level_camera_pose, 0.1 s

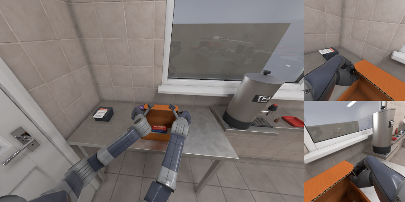R 170 453 503, -22 63 74, 89 -18 42, 0, tips 18 41 124, 21 59 127, 4 52 125, -12 47 121, -27 49 109. L -53 453 528, 36 63 69, 80 17 -58, 0, tips 18 -42 124, 20 -59 126, 4 -52 125, -12 -51 121, -27 -50 109. Base. Camera 627, 0 56 83, 100 0 0
R542613376478563574589482542000t500500500i500500500m500500500r500500500l500500500 L487613382536563569580517442000t500500500i500500500m500500500r500500500l500500500 B500500500

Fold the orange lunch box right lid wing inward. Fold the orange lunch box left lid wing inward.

R541617373478552583589476539000t496510496i500485495m500498499 L488617378538552576579524444000t497488495i500511496m500505498
